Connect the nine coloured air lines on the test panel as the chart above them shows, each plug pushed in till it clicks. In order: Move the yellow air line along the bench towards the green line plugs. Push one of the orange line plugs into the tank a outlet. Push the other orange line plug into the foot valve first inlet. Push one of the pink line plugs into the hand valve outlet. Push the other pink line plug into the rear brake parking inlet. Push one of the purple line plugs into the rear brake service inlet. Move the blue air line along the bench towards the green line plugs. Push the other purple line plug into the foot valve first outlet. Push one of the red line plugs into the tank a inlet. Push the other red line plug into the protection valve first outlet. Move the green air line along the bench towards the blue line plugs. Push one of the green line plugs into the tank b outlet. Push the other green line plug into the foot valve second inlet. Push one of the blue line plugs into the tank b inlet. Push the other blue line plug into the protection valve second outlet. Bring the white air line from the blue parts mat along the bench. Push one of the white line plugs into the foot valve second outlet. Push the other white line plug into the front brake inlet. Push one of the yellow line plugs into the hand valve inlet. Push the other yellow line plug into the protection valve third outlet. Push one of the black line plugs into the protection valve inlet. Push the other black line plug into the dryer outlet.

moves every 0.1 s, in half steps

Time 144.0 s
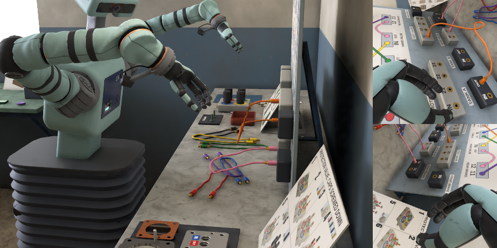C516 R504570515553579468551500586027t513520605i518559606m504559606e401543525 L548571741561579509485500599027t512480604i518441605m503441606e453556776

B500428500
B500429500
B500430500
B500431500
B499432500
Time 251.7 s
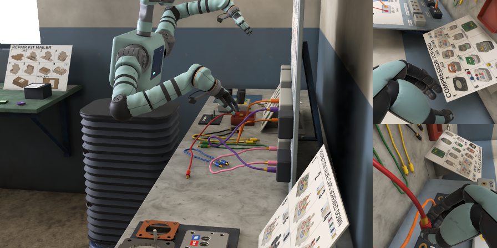C516 R542621692558578476539499592007t512528604i519549606m503547605e442611676 L579571897561579510485500599027t513481604i518441605m503441605e481549930

R554506584498462501500e586512507
R556510586500474500500
R559514584502486499500
R560518581
R562524577
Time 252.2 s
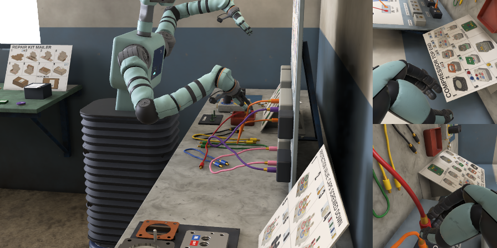C516 R558626716561578488519500598007t513528604i518549606m503547605e463615680 L579571897561579510485500599027t513481604i518441605m503441605e481549930

R565528575
R566528563499500498500e572530550
R564528546
R552524529
R536514514
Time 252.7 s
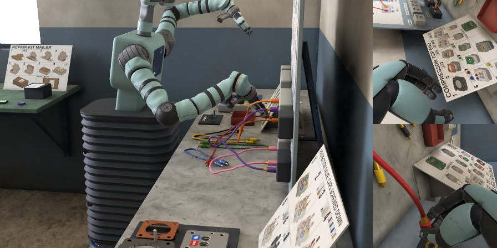C516 R576635731561578488519500598007t513528604i518549606m503547605e480622692 L579571897561579509485500599027t513481604i518441605m503441605e481549930

R518506503
R506500499t503517494i498486494m500495498
R499498498500500500500t503515495i498488495m500496498
hold
hold
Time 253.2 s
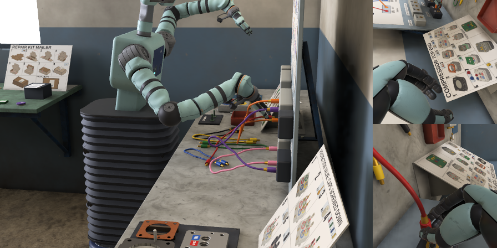C516 R578635731562578488519500598008t513527605i517549606m503547605e483622693 L579571897561579509485500599027t513481604i518441605m503441605e481548930

Rt502515495
hold
hold
hold
hold
hold
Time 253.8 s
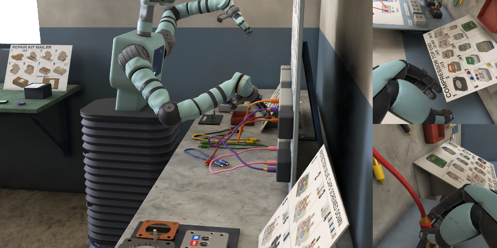C516 R578635731562578488519500598008t513527605i517549606m503547605e483622693 L579571897561579509485500599027t513481604i518441605m503441605e481548930

hold
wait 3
Rt501515495m501497499
hold
hold
hold
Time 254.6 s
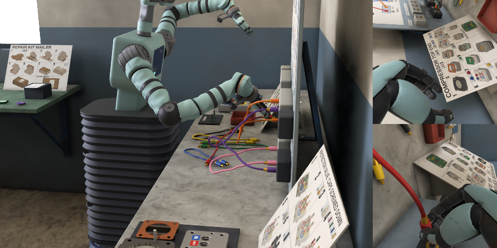C516 R578635731562578488519500598008t512527605i517549606m504547605e482622693 L579571897561579509485500599027t513481604i518441605m503441605e481548930

hold
hold
hold
hold
hold
hold
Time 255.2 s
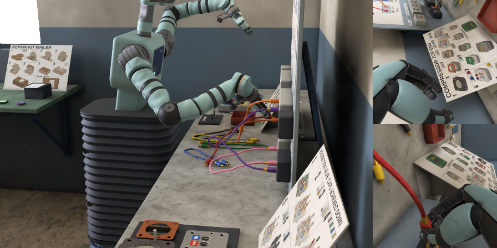C516 R578635731562578488519500598008t512527605i517549606m504547605e483622693 L579571897561579509485500599027t513481604i518441605m503441605e481548930

hold
R508492498500498500500
R519490496500494500500
R515492498
R508494498t501516494
